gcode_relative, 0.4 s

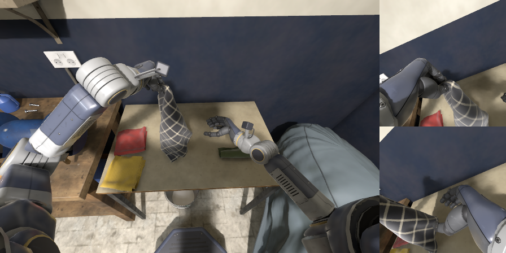R 517 -106 1007, 28 88 -39, 95 -30 -1, 50, tips 15 14 124, 21 80 125, 4 79 125, -12 80 122, -28 82 110. L 539 69 1201, 35 -30 -89, -93 -5 -35, 0, tips 15 -39 125, 22 -51 126, 2 -47 126, -12 -47 122, -27 -49 110. Base. Head -3 50. Camera 111 -5 1504, 64 -3 -77, -5 -100 0

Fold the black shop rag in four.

T1 G91 G1 X-2.7 Y2.0 Z-7.1 A0.5 B0.0 C0.0 S50.3
T2 G91 G1 X-1.3 Y-5.3 Z37.1 A5.6 B-1.1 C-0.4 S0.0
